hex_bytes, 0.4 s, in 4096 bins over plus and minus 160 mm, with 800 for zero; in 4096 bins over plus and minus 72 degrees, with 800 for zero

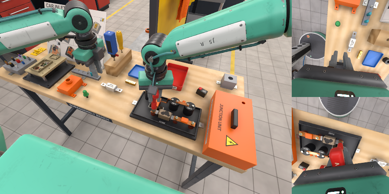R 33 425 345, 1 100 -1, -100 1 -3, 21. L -195 377 441, 0 100 0, 38 0 92, 18. Base. Camera 546, 0 77 64, 100 0 0

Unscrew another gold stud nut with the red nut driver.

8088147FD80180324BFFF800800800800800800D4F800800800
